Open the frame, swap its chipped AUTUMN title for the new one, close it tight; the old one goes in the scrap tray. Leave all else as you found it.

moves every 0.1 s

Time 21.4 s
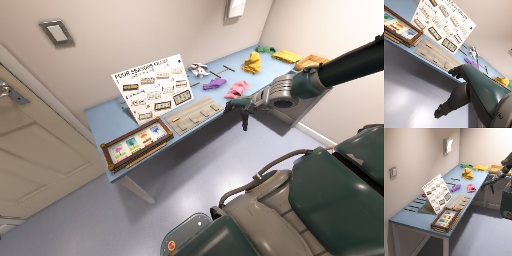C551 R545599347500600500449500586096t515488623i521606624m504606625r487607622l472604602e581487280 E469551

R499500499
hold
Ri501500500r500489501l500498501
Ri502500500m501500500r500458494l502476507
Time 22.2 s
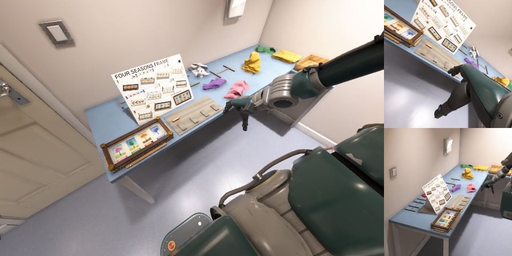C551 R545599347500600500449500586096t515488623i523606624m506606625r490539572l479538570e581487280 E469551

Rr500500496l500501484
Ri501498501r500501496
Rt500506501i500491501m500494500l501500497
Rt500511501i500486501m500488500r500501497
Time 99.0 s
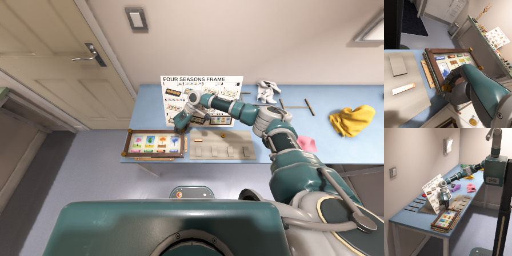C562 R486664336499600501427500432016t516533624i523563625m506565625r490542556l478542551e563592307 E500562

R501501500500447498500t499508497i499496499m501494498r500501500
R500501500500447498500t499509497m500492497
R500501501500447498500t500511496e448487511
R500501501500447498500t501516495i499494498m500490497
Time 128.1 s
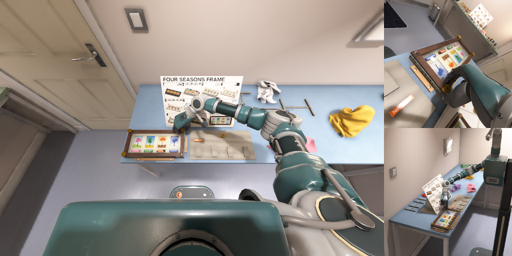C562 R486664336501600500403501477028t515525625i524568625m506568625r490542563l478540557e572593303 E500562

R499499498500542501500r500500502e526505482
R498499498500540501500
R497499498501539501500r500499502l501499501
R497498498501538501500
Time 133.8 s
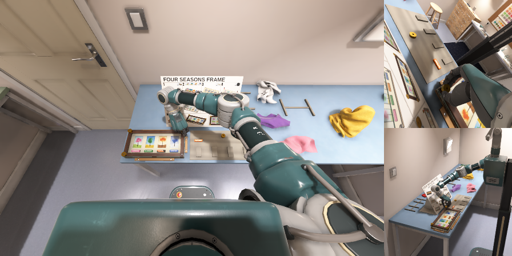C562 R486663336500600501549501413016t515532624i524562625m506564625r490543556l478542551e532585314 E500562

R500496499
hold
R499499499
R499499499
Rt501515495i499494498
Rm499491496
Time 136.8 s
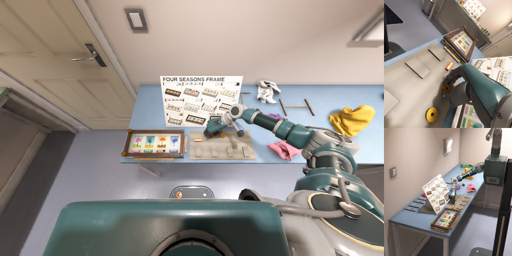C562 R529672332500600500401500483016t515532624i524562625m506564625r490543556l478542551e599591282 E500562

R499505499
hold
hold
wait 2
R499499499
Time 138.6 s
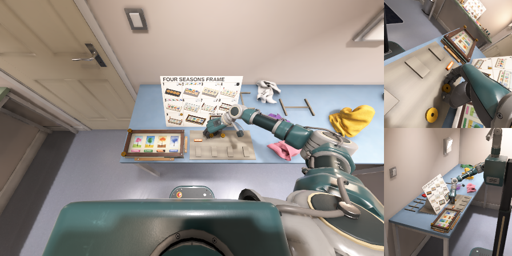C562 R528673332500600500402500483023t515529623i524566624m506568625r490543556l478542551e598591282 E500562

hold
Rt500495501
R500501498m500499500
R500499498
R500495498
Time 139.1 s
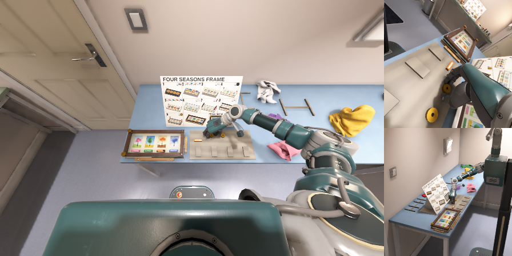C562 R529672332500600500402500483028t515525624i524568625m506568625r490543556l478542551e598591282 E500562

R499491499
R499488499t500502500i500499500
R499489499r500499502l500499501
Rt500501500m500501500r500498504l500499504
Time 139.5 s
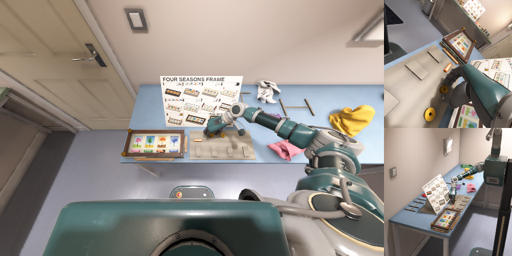C562 R529669332500600500402500483027t515526624i524568625m506568625r490543557l478541551e600589282 E500562

R499498500i500501500r500499503l500499503
Rt500499500r500499506l501499505
Rl500500503
Rr500499505l500500503
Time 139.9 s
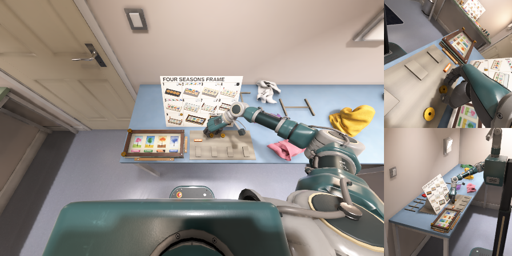C562 R529668332500600500402500483028t515525624i524569625m506569625r490541563l478540557e600589282 E500562

Rl500500502
R499497499t500499500i500501500m500501500
R499490499r500500501l501499502
R498482499
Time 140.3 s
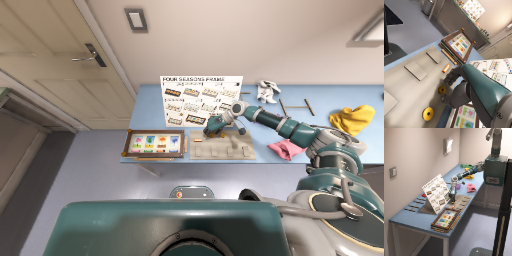C562 R529665332500600500402500483030t515525624i524570625m506570625r490540566l479539559e600588282 E500562

R496475499t500499500
R490474500500505500500
R480480502500516500500
R471489504500526499500
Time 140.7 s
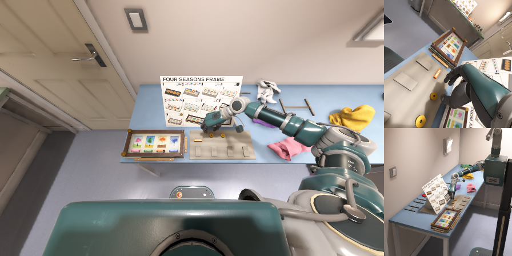C562 R523656333500600500400500499031t515524624i524570625m506570625r490540566l479539560e602585282 E500562

R462494505500531500500
R456495505500533501500e486520501
R454495505500534501500e478535497
R455496506501535500500e471539498
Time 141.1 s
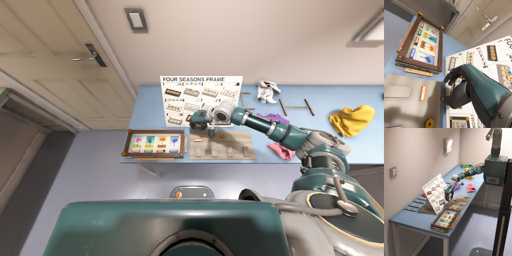C562 R505654336500600499411501546031t515524624i524570625m506570625r490540566l479539560e596593282 E500562

R456496507501536500500
R457495508501535501500
R460496507501533501500
R466497505501528500500
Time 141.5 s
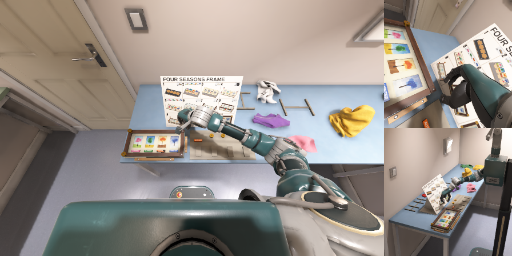C562 R487653339499600500444500583031t515524624i524570625m506570625r490540566l479539560e579609283 E500562

R476498503501519499500
R486499501500511499500
R494500500500506500500
R497500499
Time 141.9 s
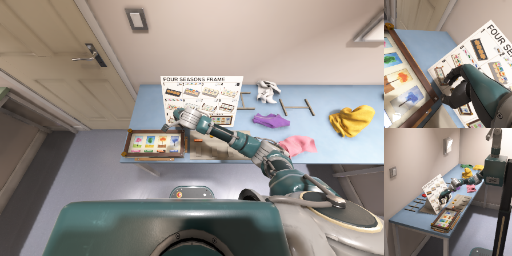C562 R482652340500600500458500591031t515524624i524570625m506570625r490540566l479539560e569615284 E500562

R498500499
hold
hold
hold
B500504500
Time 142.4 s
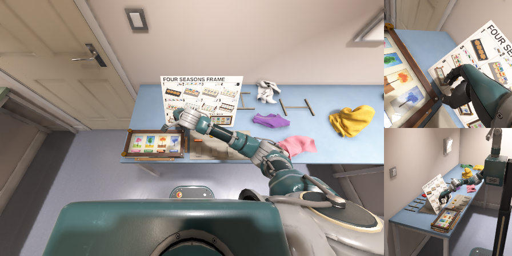C562 R482652340500600500458500591031t515524624i524570625m506570625r490540566l479539560e568615284 E500562

B499513500
B499525500
B498536500
B498545499
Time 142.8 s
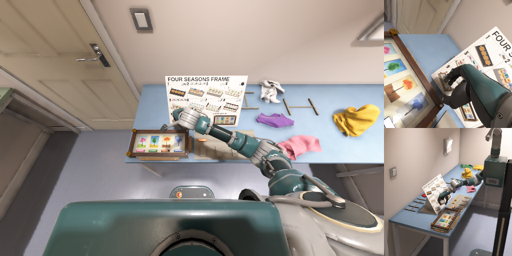C562 R481652340499600500458500591031t515524624i524570625m506570625r490540566l479539560e566615284 E500562

B498552499
B498557499
B497560500
B497562500
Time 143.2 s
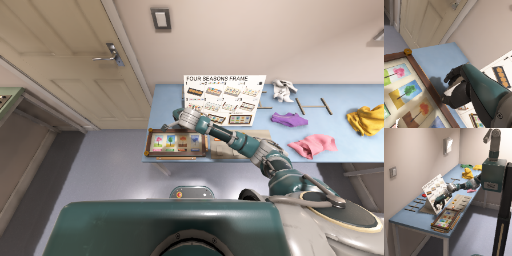C562 R482652340500600500458500591031t515524624i524570625m506570625r490540566l479539560e568615284 E500562

B497562499
B497560499
B497555499
B498549500
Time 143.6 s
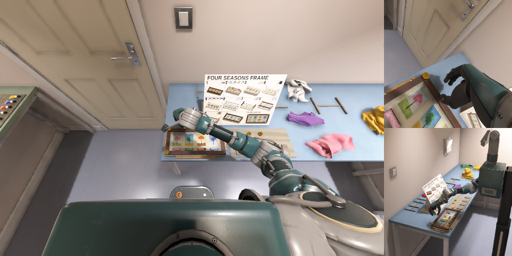C562 R483652340500600500458500591031t515524624i524570625m506570625r490540566l479539560e569615284 E500562

B499541500
B499532500
B499521499
B499511500
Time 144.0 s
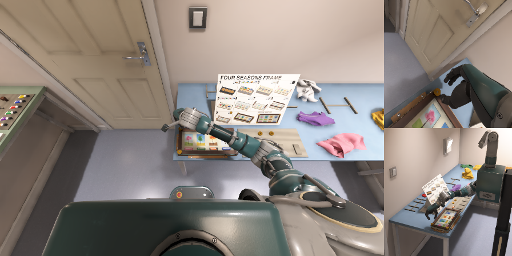C562 R483653340500600500458500591031t515524624i524570625m506570625r490540566l479539560e569615284 E500562

hold
hold
hold
hold
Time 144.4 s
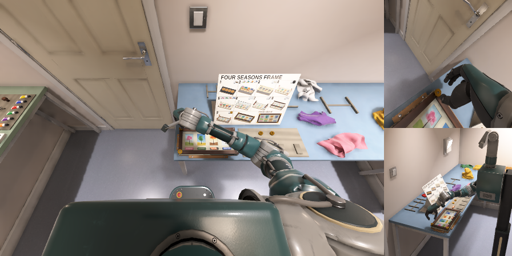C562 R482652340500600500458500591031t515524624i524570625m506570625r490540566l479539560e568615284 E500562

hold
hold
hold
hold
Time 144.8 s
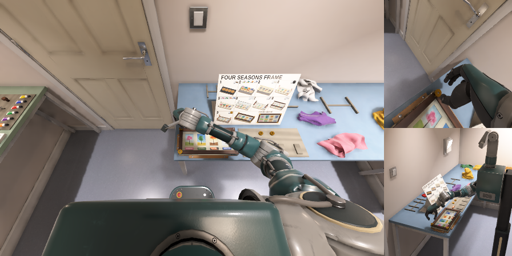C562 R482652340500600500458500591031t515524624i524570625m506570625r490540566l479539560e568615284 E500562

R499506499
R499513498
R499516498
R500515498
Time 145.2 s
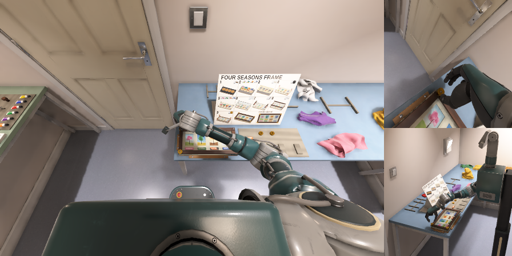C562 R482658340500600500458500591031t515524624i524570625m506570625r490540566l479539560e568616282 E500562

R500509498
hold
R499500499
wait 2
R499501499500507500500
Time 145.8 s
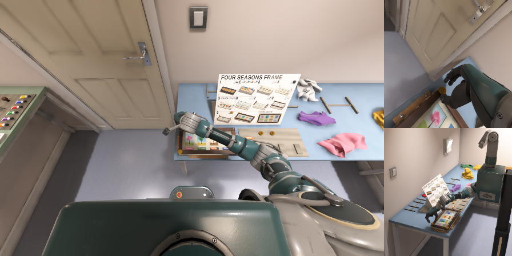C562 R482659340500600500458500591031t515524624i524570625m506570625r490540566l479539560e568617281 E500562

R499502499500517500500
R499503499500529500500
R499503500500538500500e464516490
R499503499500540500500
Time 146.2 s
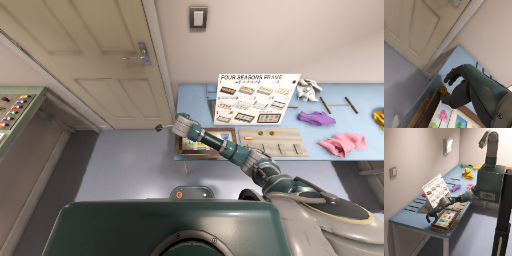C562 R482661340499600500496500600031t515524624i524570625m506570625r490540566l479539560e558622277 E500562

R500503500500536499500
R500505499500524499500
R499506499500512499500
R500508499
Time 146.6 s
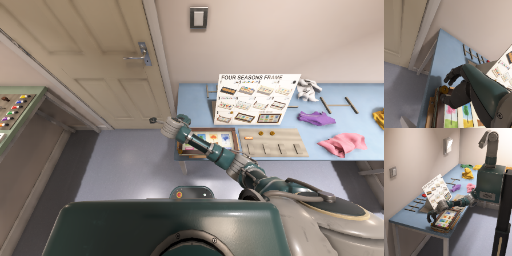C562 R483663340500600500533500594031t515524624i524570625m506570625r490540566l479539560e546626274 E500562

R499508499500501500500
R499506499
hold
R499501499
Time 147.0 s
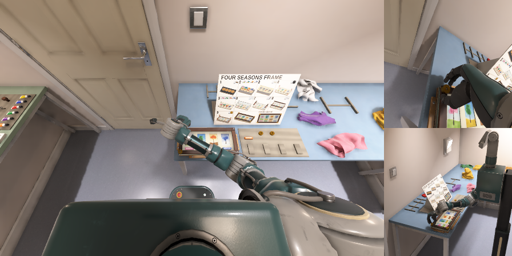C562 R482665340500600500534500594031t515524624i524570625m506570625r490540566l479539560e546626274 E500562

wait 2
R499500499t500504500i500495500m500496500
R499499498500499500500
R500499499501498500500t500504500i500495500m500496500
R500499499501497499500t500504500i500496500m500496500
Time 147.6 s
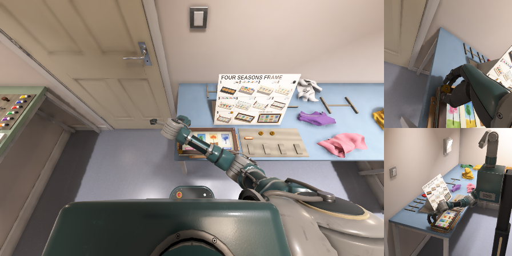C562 R483665339500600500532500595022t515528624i524565625m506566625r490540566l479539560e546626274 E500562

R499499499500494499500m500496500e508497504
R499500499500489500500t500499500i500499500m500501500
R499500498500480500500t501505499i499496499m500497499r500500499l500500499
R499500498500470500500t501515495i498492497m500493497r500500497l500500497
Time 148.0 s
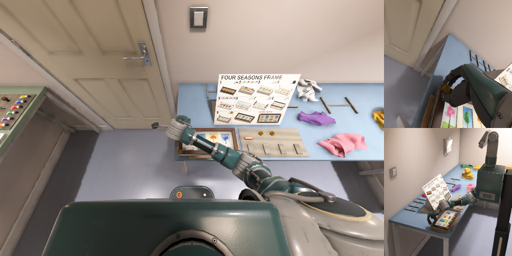C562 R483665339501600500509500600018t515530624i524563626m506565625r490540566l479539559e552625275 E500562

R500500498500460500500t502524491i498488495m500488495e541484512
R500499498500453500500t501521492r500500497l501500497
R500499498500449500500t501521492i498487496m499488495r500500497l501501497
R499499498499448500500
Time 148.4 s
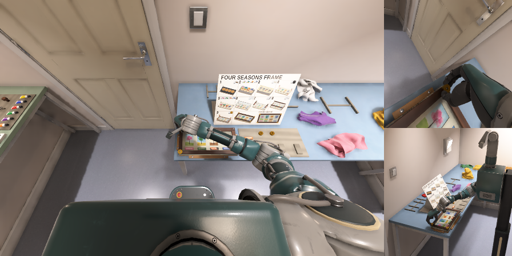C562 R483665339501600500442501581015t516533623i523562625m506564625r491540561l479540555e569616281 E500562

R499500498499451500500r500500497l500500498
R500500498499454500500r499500497l500500498
R500500498499456500500
R500500498499459500500
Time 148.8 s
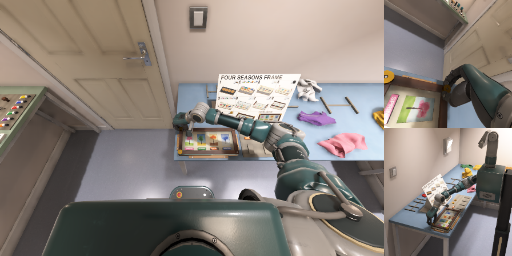C562 R483665339501600500404501527015t515532623i523561625m505563625r490540558l479540553e576601294 E500562

R500500499500460500500i499489496r500501498l500501498e489479524
R500500499500458500500
R500500499499455500500t502520493m500490496
R500501499499452500500t502521492r500502499l500501499
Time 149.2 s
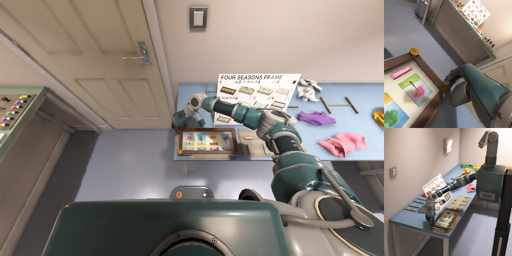C562 R483665339501600500404501472015t515532623i524561625m505563624r490541557l478541551e569594304 E500562

R500501499500450500500
R499501499500449499500i498490497
R499501499500448499500
R499501499500447499500e443487514
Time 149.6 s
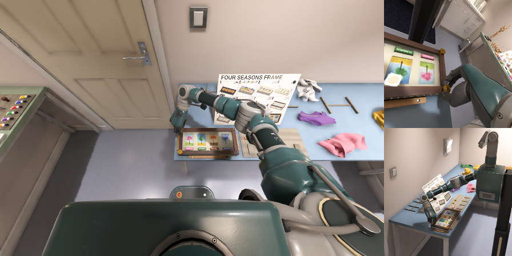C562 R483665339499600500458500409015t516532623i523561625m505563624r490542556l478542551e549592311 E500562

R499501499500448498500t501521493r499501500
R499501499500448498500
R498501499500448499500t500520493i499491497m501492497
R498501499500458499500
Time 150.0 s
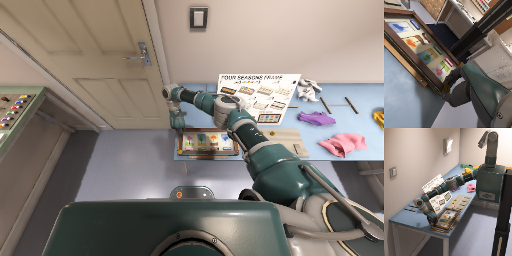C562 R483665340500600499532499405015t516531624i524560625m506562624r489543556l478542551e529587313 E500562

R499501498501471499500t499518494i499492497m500493497e481495501
R499501498501484499500t499517494
Rt499517495i498493498
Rt500518494
